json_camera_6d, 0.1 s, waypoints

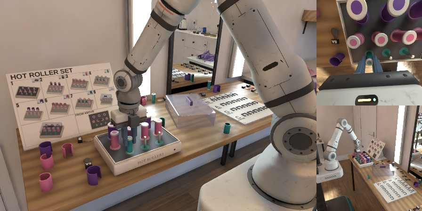R -100 123 783, -4 91 42, 84 -20 51, 21. Base. Camera 533, 3 -91 -41
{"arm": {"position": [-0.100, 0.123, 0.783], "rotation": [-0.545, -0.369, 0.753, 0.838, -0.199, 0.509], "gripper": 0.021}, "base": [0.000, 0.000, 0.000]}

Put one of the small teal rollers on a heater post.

{"arm": {"position": [-0.100, 0.124, 0.784], "rotation": [-0.545, -0.362, 0.756, 0.838, -0.201, 0.508], "gripper": 0.033}, "base": [0.000, 0.000, 0.000]}
